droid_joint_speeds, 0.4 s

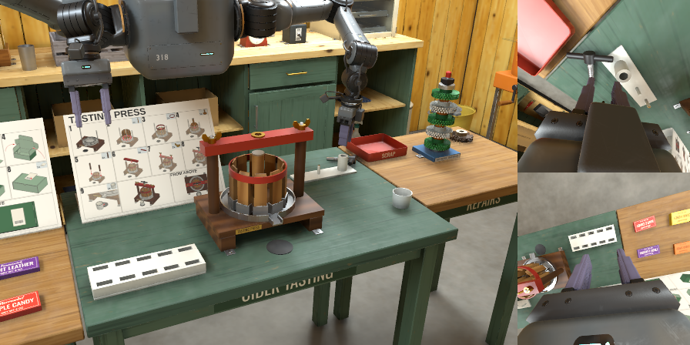R joints 136 54 -120 115 -76 9 -32, 507 -299 1149, 34 0 -94, 0 -100 0, 47. L joints 82 113 -107 127 -70 -8 145, 179 502 879, -5 -5 -100, 68 -73 1, 34. Torso joints 583. Base. Camera 1601 -339 1518, -85 32 -42, 35 94 1

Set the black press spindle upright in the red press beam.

[0.00, 0.00, 0.00, 0.00, 0.00, 0.00, 0.00, 0.50, -0.06, 0.10, -0.20, -0.12, 0.24, -0.05, 0.04, 0.64, 0.001, 0.000, 0.000, 0.000]
